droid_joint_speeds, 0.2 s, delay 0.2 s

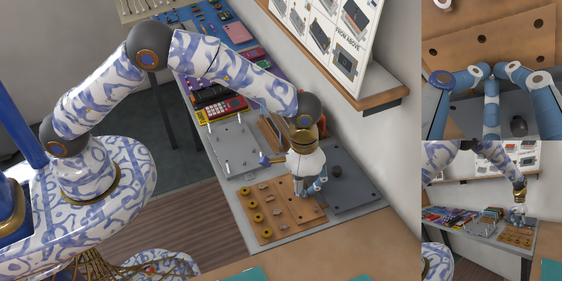R joints 29 46 0 83 -1 51 -67, 532 -264 878, -1 -1 -100, 78 62 -1, 6, tips 0 -11 147, 9 5 147, -9 6 147. Torso joints 541. Base. Camera 189 -841 1695, 18 72 -68, 91 -38 -17

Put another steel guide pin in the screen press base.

[0.00, -0.13, 0.00, -0.01, 0.00, 0.14, 0.00, 1.00, 0.000, 0.034, -0.018, -0.042, -0.021, -0.024, 0.043, -0.021, -0.024, 0.000, 0.000, 0.000, 0.00]
